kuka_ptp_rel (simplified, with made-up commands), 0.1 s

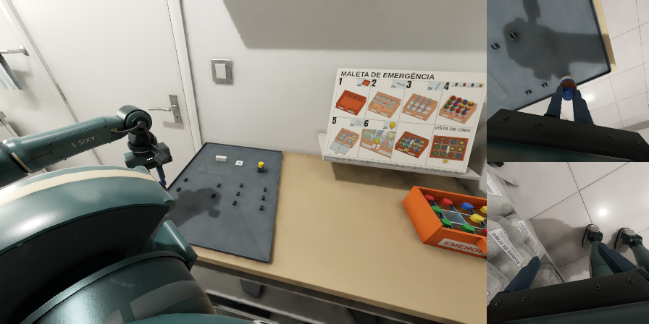R joints -58 4 8 81 -158 25 -40, -104 -300 478, -1 0 -100, -31 95 0, 110. L joints 93 124 -91 119 -91 92 79, 189 545 940, 0 1 -100, -100 10 0, 20. Torso joints 372. Base. Head 46 35. Camera 90 63 1316, 57 58 -58, 72 -70 0

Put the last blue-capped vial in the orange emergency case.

L: PTP_REL {A1 -2.04, A2 -2.92, A3 4.73, A4 -1.76, A5 2.26, A6 2.29, A7 1.37}
L: GRIP(0.0)
